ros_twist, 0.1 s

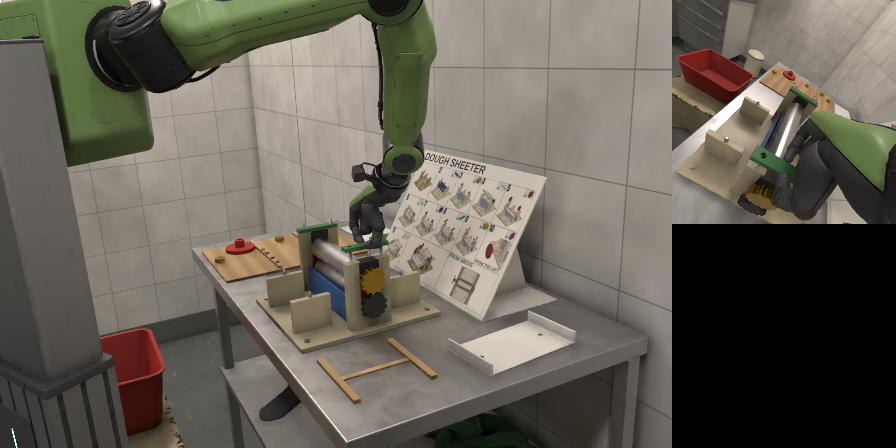R 370 -310 167, -8 1 -100, 50 87 -3, 6, tips 17 32 107, 18 60 108, 7 45 63, -10 43 56. Base. Camera -512 -912 533, 76 58 -28, 59 -81 -6

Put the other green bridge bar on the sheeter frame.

twist: {linear: {x: -0.001, y: 0.003, z: 0.018}, angular: {x: 0.00, y: 0.00, z: 0.00}}
gripper: {position: 0.000}
thumb: {thumb_x: 0.000, thumb_y: 0.000, thumb_z: 0.000}
index: {index_x: 0.000, index_y: 0.000, index_z: 0.000}
middle: {middle_x: 0.000, middle_y: 0.000, middle_z: 0.000}
ring: {ring_x: 0.000, ring_y: 0.000, ring_z: 0.000}
cmd_vel: {linear: {x: 0.000, y: 0.000}, angular: {z: 0.00}}
